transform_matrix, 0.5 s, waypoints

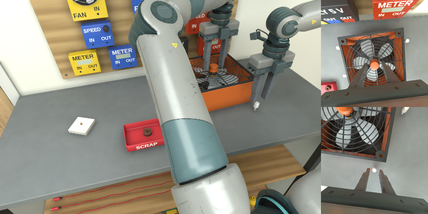R 490 -106 66, 0 0 -100, 5 -100 0, 35. L 656 -2 122, 0 0 -100, 5 -100 0, 53. Base. Camera 3 355 546, 74 -15 -66, -24 -97 -5
right matrix: 0.999 0.046 -0.001 0.490 0.046 -0.999 -0.002 -0.106 -0.001 0.002 -1.000 0.066; gripper: 0.035
left matrix: 0.999 0.054 0.003 0.656 0.054 -0.999 0.002 -0.002 0.003 -0.001 -1.000 0.122; gripper: 0.053
base: 0.000 0.000 0.000

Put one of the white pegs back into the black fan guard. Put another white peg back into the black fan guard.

right matrix: 0.999 0.046 -0.001 0.490 0.046 -0.999 -0.003 -0.106 -0.001 0.003 -1.000 0.066
left matrix: 0.999 0.053 0.003 0.673 0.053 -0.999 0.002 0.038 0.003 -0.001 -1.000 0.170; gripper: 0.035
